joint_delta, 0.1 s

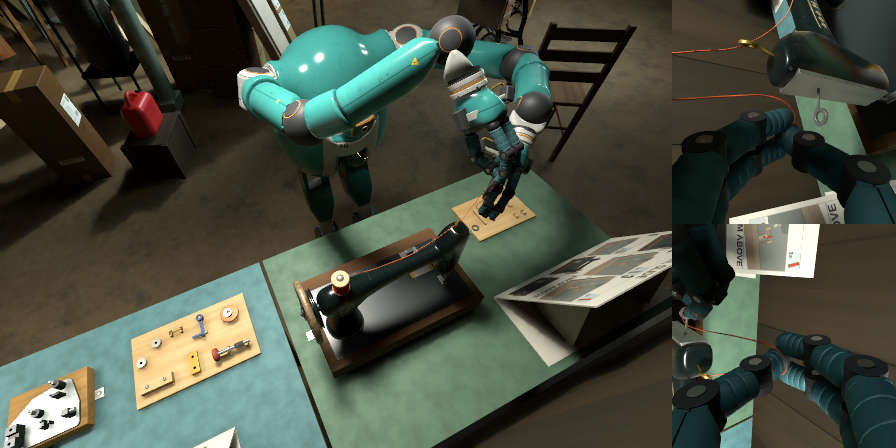R joints 114 24 -44 63 54 -93 45, 639 41 426, 69 13 -72, 70 13 70, 0, tips 0 -5 144, 12 3 146, -12 3 145. L joints 87 61 -56 90 102 -42 3, 630 70 298, 49 -72 -49, -48 24 -84, 0, tips 0 3 144, 12 -1 146, -12 -4 146. Torso joints 470. Base. Camera 908 -378 867, -56 21 -80, 43 90 -6

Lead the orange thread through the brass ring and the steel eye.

Rt500506497i500495498m500496498 Lt500499499i500499499m500501499 B500500500
